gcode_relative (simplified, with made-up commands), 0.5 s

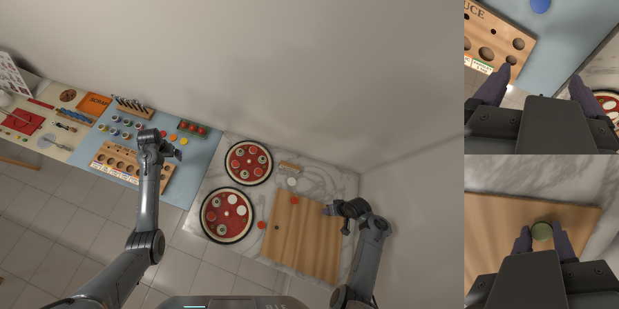R 272 -482 882, 0 0 -100, -4 -100 0, 35. L 510 302 1007, 0 0 -100, 0 -100 0, 94. Base. Head 0 68. Camera 217 0 1782, 37 0 -93, 0 -100 0

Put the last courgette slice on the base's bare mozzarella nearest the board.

T1 G91 G1 X0.7 Y37.4 Z13.9 A0.0 B0.0 C0.0 S34.1
